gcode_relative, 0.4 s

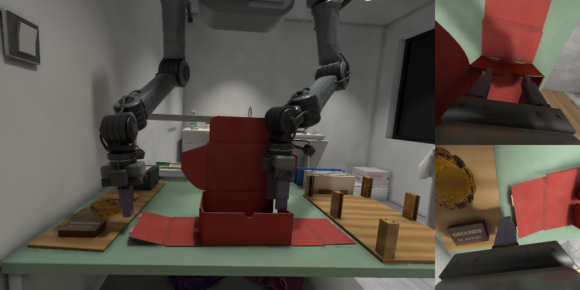R 269 -311 853, 0 9 -100, -1 100 9, 0. L 267 72 889, 1 1 -100, 100 0 1, 63. Base. Camera 833 -132 1100, -99 7 -12, 7 100 4

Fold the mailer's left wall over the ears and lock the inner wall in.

T1 G91 G1 X0.4 Y0.7 Z-23.9 A0.0 B0.0 C0.2 S0.1
T2 G91 G1 X0.0 Y0.0 Z0.0 A0.0 B0.0 C0.0 S64.0
